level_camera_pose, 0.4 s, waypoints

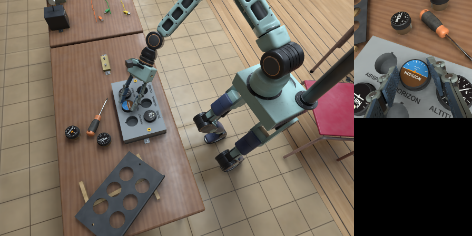R -164 796 481, -41 69 -60, -83 0 56, 52. Base. Camera 874, 5 89 46, 100 -6 0
R459699370459569440417500556052 B500500500

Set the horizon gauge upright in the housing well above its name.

R459700370459569441418500557043
